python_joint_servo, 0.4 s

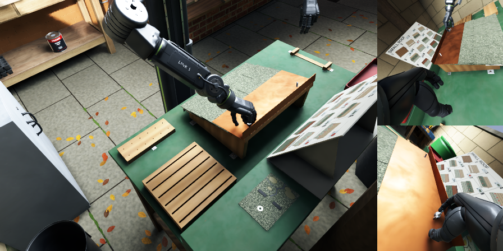R joints 79 43 -124 84 35 -4 42, 559 -187 962, 19 1 -98, 64 76 13, 27, tips 12 13 104, 14 68 105, 5 36 62, -8 34 56, -18 33 50. L joints 90 85 -123 112 96 -25 -30, 408 337 1037, 0 0 -100, -71 70 0, 45, tips 12 -10 105, 20 -68 105, 5 -68 105, -8 -34 55, -17 -33 50. Torso joints 925. Base. Camera 898 -662 1625, -53 37 -76, 64 76 -8
right.servo_j([1.378, 0.758, -2.172, 1.467, 0.606, -0.070, 0.729])
right.gripper.move(0.027)
right.move_thumb(0.012, 0.013, 0.104)
right.move_index(0.014, 0.068, 0.105)
right.move_middle(0.005, 0.036, 0.062)
right.move_ring(-0.008, 0.034, 0.056)
right.move_little(-0.018, 0.033, 0.050)
left.servo_j([1.572, 1.483, -2.155, 1.954, 1.682, -0.430, -0.519])
left.gripper.move(0.045)
left.move_thumb(0.012, -0.010, 0.105)
left.move_index(0.020, -0.068, 0.105)
left.move_middle(0.005, -0.068, 0.105)
left.move_ring(-0.008, -0.034, 0.055)
left.move_little(-0.017, -0.033, 0.050)
torso.move(0.925)
base.move(0.000, 0.000, 0.000)

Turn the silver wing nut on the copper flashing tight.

right.servo_j([1.386, 0.782, -2.187, 1.458, 0.607, -0.046, 0.725])
right.gripper.move(0.026)
right.move_index(0.010, 0.068, 0.106)
right.move_ring(-0.009, 0.034, 0.055)
right.move_little(-0.017, 0.033, 0.050)
left.servo_j([1.574, 1.479, -2.155, 1.956, 1.671, -0.431, -0.505])
left.move_thumb(0.012, -0.011, 0.105)
left.move_index(0.020, -0.067, 0.105)
